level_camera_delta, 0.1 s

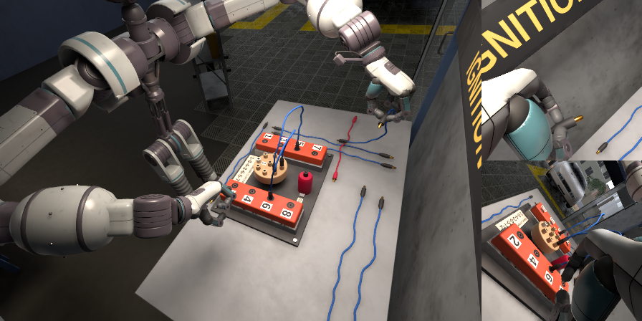R -121 617 404, 45 89 0, 45 -23 86, 6, tips 24 39 133, 26 77 135, 8 54 93. L 363 471 586, 5 99 -11, -69 11 72, 0, tips 25 -44 134, 27 -72 136, 9 -56 78. Base. Camera 807, -10 70 70, 99 14 0

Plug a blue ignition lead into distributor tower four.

R500500500500500500499t500500500i500500500m500500500 L505540456499494502500t506470480i507528479m500500500 B500500500
